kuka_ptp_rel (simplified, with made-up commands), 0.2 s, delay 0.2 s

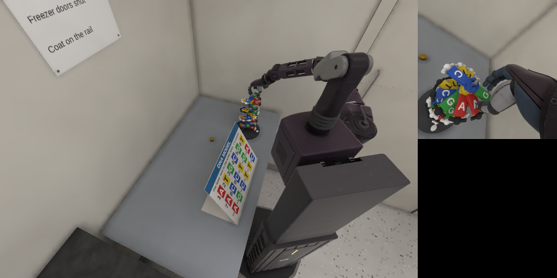R joints 104 22 -125 78 100 -28 16, 613 -29 1041, 0 0 -100, 78 63 0, 32, tips 12 17 104, 19 62 105, 5 62 105, -9 34 51, -18 33 46. Torso joints 756. Base. Camera -290 345 1752, 65 -6 -76, -15 -99 -5

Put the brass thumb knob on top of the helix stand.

PTP_REL {A1 1.39, A2 0.69, A3 1.39, A4 0.30, A5 1.33, A6 -2.15, A7 -1.23}
GRIP(32.7)
SET_ring({ring_x 0.1, ring_y -0.1, ring_z 1.0})
SET_little({little_x 0.7, little_y -0.9, little_z 1.3})
